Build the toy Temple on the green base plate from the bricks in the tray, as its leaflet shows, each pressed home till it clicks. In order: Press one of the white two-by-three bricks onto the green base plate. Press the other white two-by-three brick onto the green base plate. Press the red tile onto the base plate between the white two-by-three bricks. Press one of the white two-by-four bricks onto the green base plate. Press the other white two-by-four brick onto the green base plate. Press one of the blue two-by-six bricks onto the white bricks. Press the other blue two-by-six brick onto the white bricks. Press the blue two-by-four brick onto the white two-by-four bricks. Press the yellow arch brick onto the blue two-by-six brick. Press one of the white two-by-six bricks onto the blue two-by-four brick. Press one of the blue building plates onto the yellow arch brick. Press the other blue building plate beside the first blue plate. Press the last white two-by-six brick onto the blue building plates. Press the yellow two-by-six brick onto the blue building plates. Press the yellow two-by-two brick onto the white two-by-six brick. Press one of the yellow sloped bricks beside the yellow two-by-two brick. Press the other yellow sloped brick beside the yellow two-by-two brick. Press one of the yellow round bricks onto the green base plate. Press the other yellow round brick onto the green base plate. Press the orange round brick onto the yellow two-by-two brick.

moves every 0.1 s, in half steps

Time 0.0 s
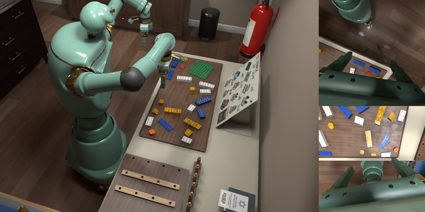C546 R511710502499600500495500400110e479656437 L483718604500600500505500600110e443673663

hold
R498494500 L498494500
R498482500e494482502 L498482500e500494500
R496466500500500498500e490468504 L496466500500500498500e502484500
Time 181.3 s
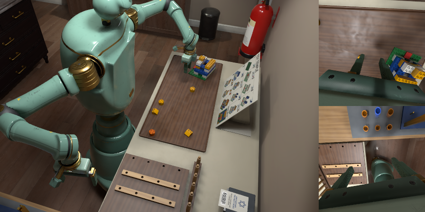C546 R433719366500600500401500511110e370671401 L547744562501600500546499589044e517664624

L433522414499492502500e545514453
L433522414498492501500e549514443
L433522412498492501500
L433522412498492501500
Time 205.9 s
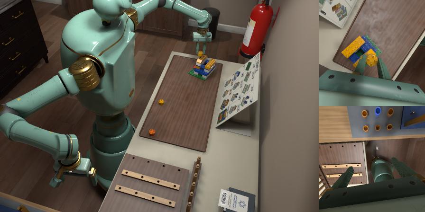C546 R433719366500600500401500511110e370671401 L572734595501596474400500497031e504663633

L530500602502484499500
L526520590500482500500e511500493
L520546573502484499500e524504487
L514576544502490499500
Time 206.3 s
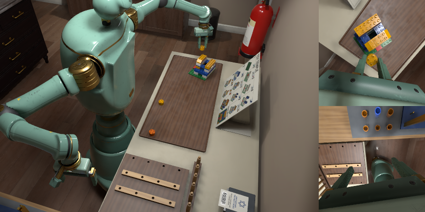C546 R433719366500600500401500511110e370671401 L579738618504596474401499483031e507664631

L507596517
L501598504
L500586500501500498500
L500564500
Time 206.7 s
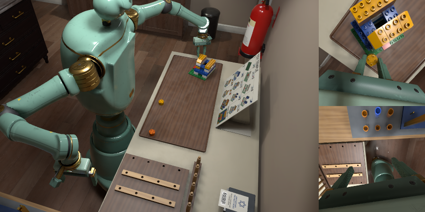C546 R433719366500600500401500511110e370671401 L579758620504596474402499481031e513671626

L499542498
L499522498
hold
hold
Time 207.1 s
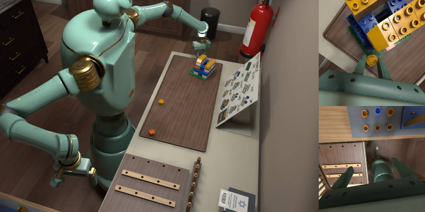C546 R433719366500600500401500511110e370671401 L579764620505597474402500481031e515674624

hold
hold
L503504495500498500500
L504508491
L504508491
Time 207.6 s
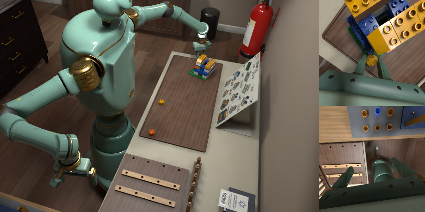C546 R433719366500600500401500511110e370671401 L580765619505597475402500481031e515674624

L502504493
L499502498
L500504500
L500504500
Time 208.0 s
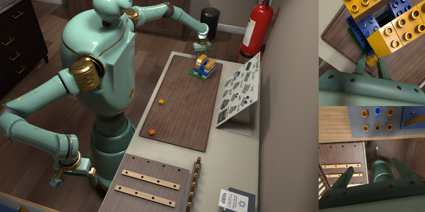C546 R433719366500600500401500511110e370671401 L580766618505597475402500481031e516675623

hold
L498502501
L498504501
L500510500
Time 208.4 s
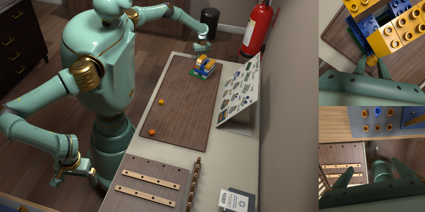C546 R433719366500600500401500511110e370671401 L580767618505597474402500481031e516675623

L500514500
L500514500
L500514500
hold
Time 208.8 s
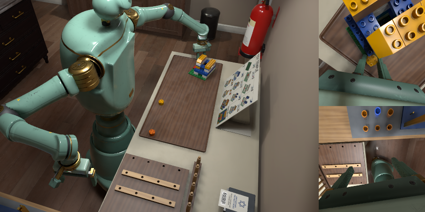C546 R433719366501600501401500511110e370671401 L580767618505596474402500481031e517676622

hold
L498506501
L498502501
L498500501
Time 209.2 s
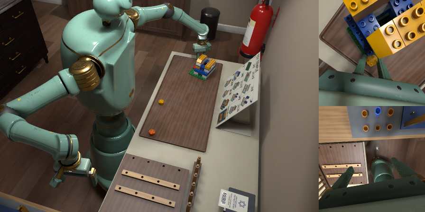C546 R433719366500600500401500511110e370671401 L580767618505597474402500481031e516676623

hold
hold
L500500500
L500500500500500500513
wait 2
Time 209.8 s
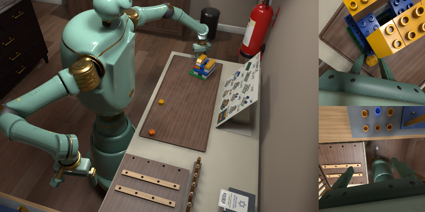C546 R433719366500600500401500511110e370671401 L580767618505597474402500480044e516676623

hold
L500496500
L500484500
L500468500
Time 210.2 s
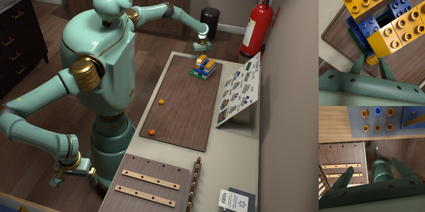C546 R433719366500600500401500511110e370671401 L580765618505597475402500480044e516675623

L498444501
L498420499
L498404499
L498400499500502500500
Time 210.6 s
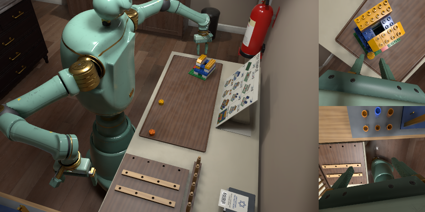C546 R433719366500600500401500511110e370671401 L580747618506597475402501481044e510668629

L491418488501514502500e483472515
L483446476501528502500e486478508
L474472466499536502500
L468488459499538502500
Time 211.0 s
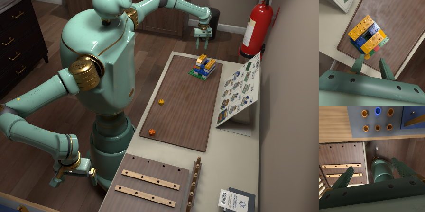C546 R433719366500600500401500511110e370671401 L576736613500597474400500502044e506663632

L468496457498538501500
L468500457500538500500
L468500457501538502500
L468500459499538502500
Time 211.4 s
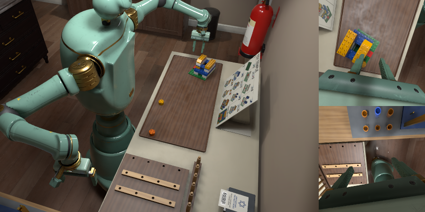C546 R433719366500600500401500511110e370671401 L568736603492597476405500531044e504663633

L468500459498538501500
L468500457500538500500
L468502459500538500500
L468506459499538502500
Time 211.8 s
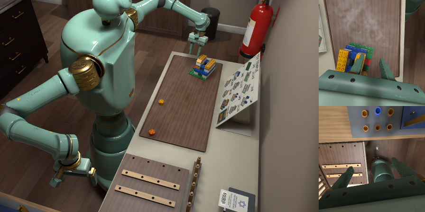C546 R433719366500600500401500511110e370671401 L561737594486597479418501557044e504663633

L468506459499538502500
L468506459500538500500
L468508459500536500500
L471508460500536500500
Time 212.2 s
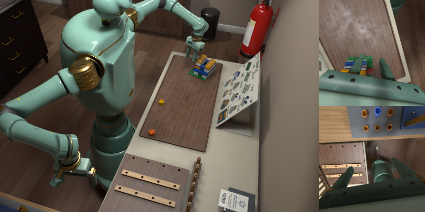C546 R433719366500600500401500511110e370671401 L554738585480597484437500578044e506664632

L471510460500538500500
L471510460501538502500e521496486
L471510460501538502500
L471510460500538500500
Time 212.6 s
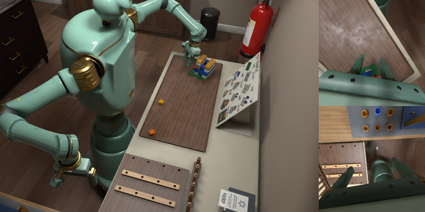C546 R433719366500600500401500511110e370671401 L548741576476597491463500593044e510664629

L469512461500536500500
L471512460498536501500
L471510462498538501500
L471510462500538500500
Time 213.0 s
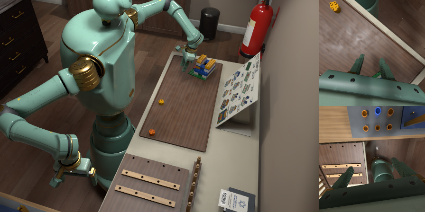C546 R433719366500600500401500511110e370671401 L541743568475597497491500600044e515665625

L471512460501538502500
L473512460501538502500
L473512460500536500500
L471512462500536500500
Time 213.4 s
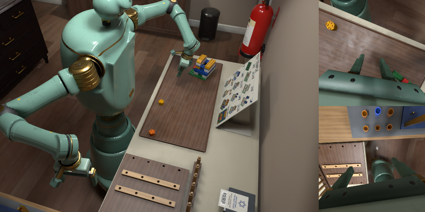C546 R433719366500600500401500511110e370671401 L535746559474597505519500598044e521666619

L471512462500538500500
L473510462500538500500
L473510460500538500500
L473512460500538500500e530506457
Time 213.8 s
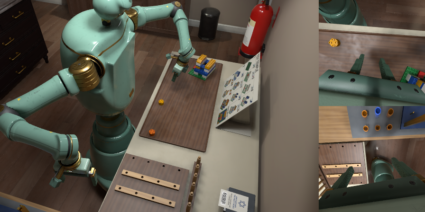C546 R433719366500600500401500511110e370671401 L529749550477597512547500588044e528669611

L473512460500538500500e529506455
L473512460500536500500e527510453
L473512460500536500500
L475512461500538500500
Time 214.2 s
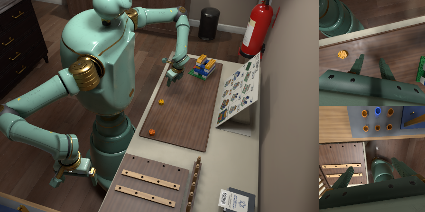C546 R433719366500600500401500511110e370671401 L523752541482597519570500571044e534671600

L473512462500538500500
L473512460498538501500
L473512460500538500500
L473510460500538500500
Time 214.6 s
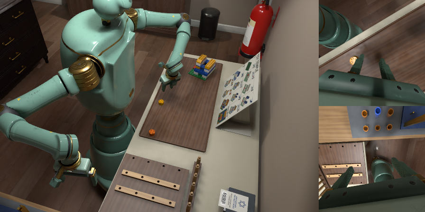C546 R433719366500600500401500511110e370671401 L517755532488597523588500547044e538674587

L475510459500536500500
L475512459500536500500
L475516459500538500500
L475518461500538500500
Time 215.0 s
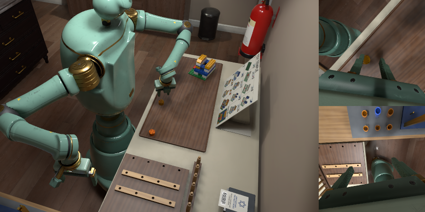C546 R433719366500600500401500511110e370671401 L512757525494597525597500524044e540678574

L480520470500532500500
L487520481498524501500
L495514491498514501500
hold
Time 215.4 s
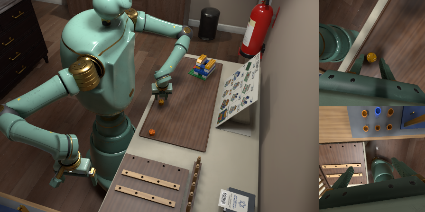C546 R433719366500600500401500511110e370671401 L509761520499597526600500505044e540682567

hold
hold
L498506501
L499514502
L501522502
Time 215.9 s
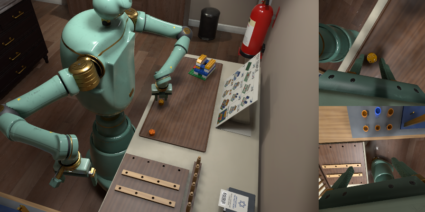C546 R433719366500600500401500511110e370671401 L508763520498597526600500505044e539683567

L502528501
L500524500
L500516500
hold
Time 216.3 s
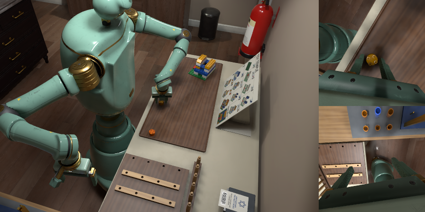C546 R433719366500600500401500511110e370671401 L509768520498597526600500505044e538687567

hold
L500500500500500500460
L500500500500500500460
L498500501500500500469
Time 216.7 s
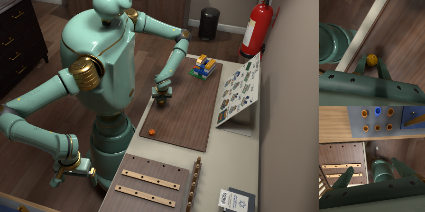C546 R433719366500600500401500511110e370671401 L509768520498597526600500505031e538687567

hold
L500496500
L500484500
L503470503500502500500
L514456523500514500500
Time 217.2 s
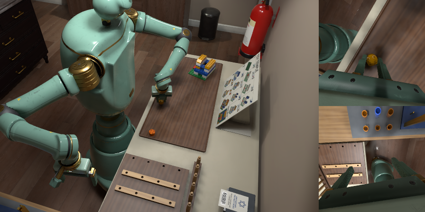C546 R433719366500600500401500511110e370671401 L509765520499597525600500505031e539684567

L531448546500526500500e508460554
L545452567502532499500e501462581
L554458579502536501500e491464596
L558462584502538501500e479466605
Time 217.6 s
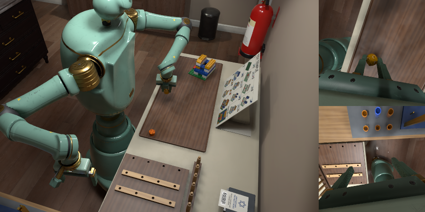C546 R433719366500600501401500511110e370671401 L516756531504597525599500485031e539676584

L558464586502538499500
L560464585502538499500
L558466584502538499500
L560468583502538499500
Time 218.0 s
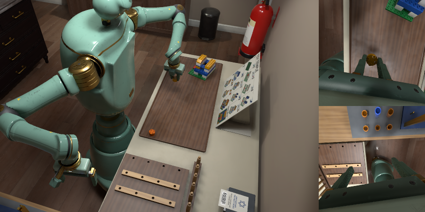C546 R433719366500600501401500511110e370671401 L531747552512597522589500454031e529670608

L558472586502538499500
L559476588502538499500
L561478587502538499500
L561480587502538499500
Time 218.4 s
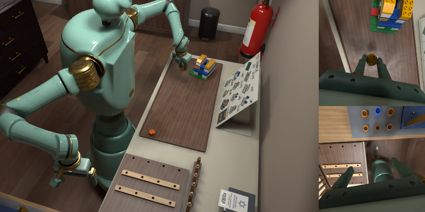C546 R433719366501600501401500511110e370671401 L543742568517597519574500433031e513666626

L558482586502538499500
L558488586500540500500
L555502580500538500500
L537542554500526500500
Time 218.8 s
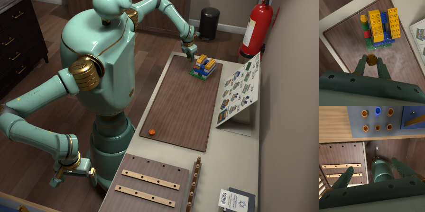C546 R433719366501600500401500511110e370671401 L558740589522597512549500413031e500665635

L519582524502512499500
L506596507
L500588500499502498500
L498566499
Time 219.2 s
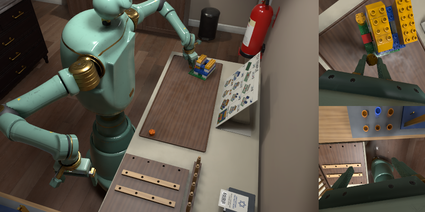C546 R433719366500600501401500511110e370671401 L561758592523597512544500410031e504669632

L497544497
L497522497
L497506497
hold
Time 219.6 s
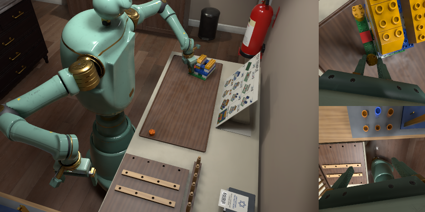C546 R433719366500600500401500511110e370671401 L560764592523597511544500410031e506671631

hold
L502504501
L506508500
L506508500
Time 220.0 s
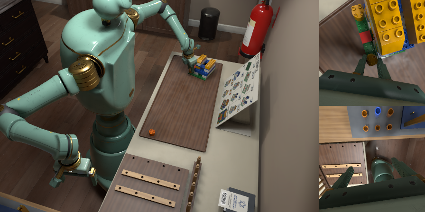C546 R433719366500600500401500511110e370671401 L561765592523597511544500410031e507672631

L504504501
L500504500
L500504500
L500504500
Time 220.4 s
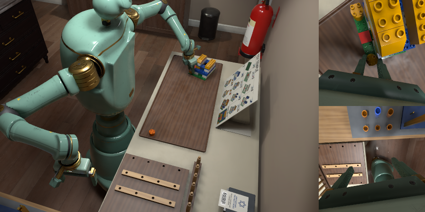C546 R433719366500600500401500511110e370671401 L561766592523597511544500410031e507672630

L500504500
hold
L500506500
L500510500
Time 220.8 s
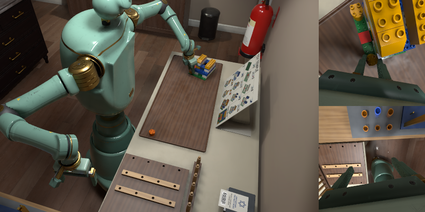C546 R433719366500600500401500511110e370671401 L561766592524597511544500410031e507672630

L500514500e507498496
L500518500
L501518502
hold
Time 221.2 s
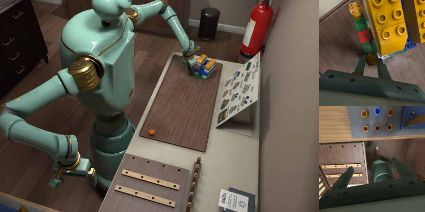C546 R433719366501600501401501511110e370671401 L561767592524596512544500410031e508672629

hold
L501510504
L501504504
L501504504498500501500
L501504502
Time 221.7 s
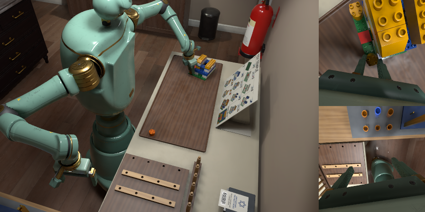C546 R433719366500600500401500511110e370671401 L561767592523597511544500410031e508672630

hold
hold
L501504502490502511500
L501504502481504522500
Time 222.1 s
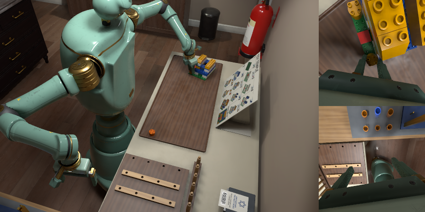C546 R433719366500600501401500511110e370671401 L561767592520598508543498410031e508672630

L501508502486502516500
L501514502
L500518500
L501520502
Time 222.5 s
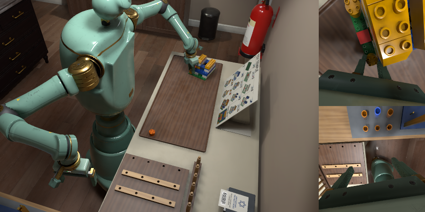C546 R433719366501600501401501511110e370671401 L562767592514599502542496409031e508672630

L501522502498500501500
L500518500
L500510500
L500502500
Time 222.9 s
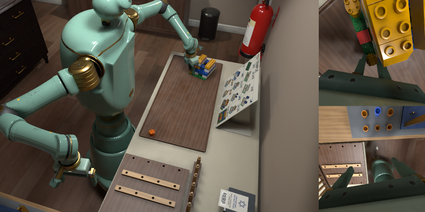C546 R433719366501600500401500511110e370671401 L562767592514599501542495409031e508672630

hold
L500500500
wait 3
L500500500500500500510
L500500500500500500508
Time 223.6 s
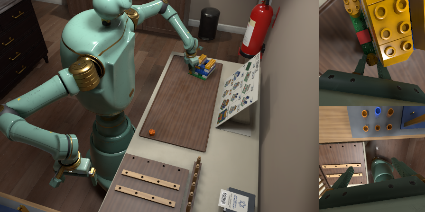C546 R433719366500600500401500511110e370671401 L562767592514599501542495409035e508672630

hold
hold
L500498500501500502500
L498488501500500508500
